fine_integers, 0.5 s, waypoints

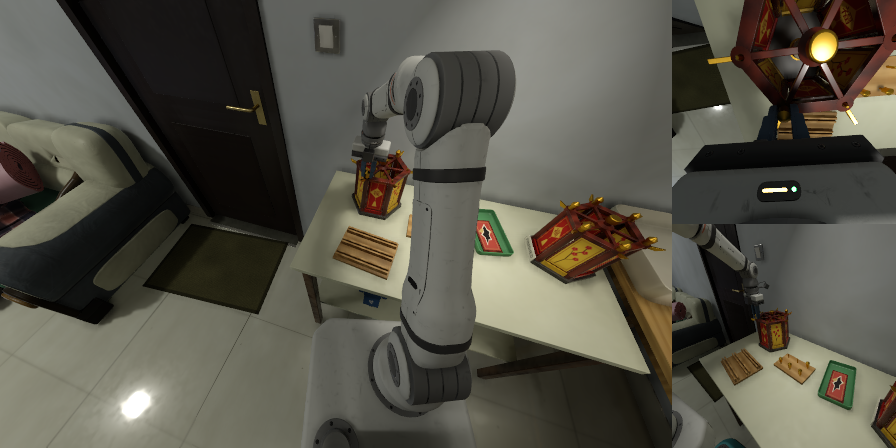R 619 76 205, 1 0 -100, -26 -97 0, 17. Base. Camera 0 154 706, 62 3 -79, 5 -100 0
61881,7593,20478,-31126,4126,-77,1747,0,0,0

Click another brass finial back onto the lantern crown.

61883,7610,20826,-31126,4126,-74,3247,-25,0,0
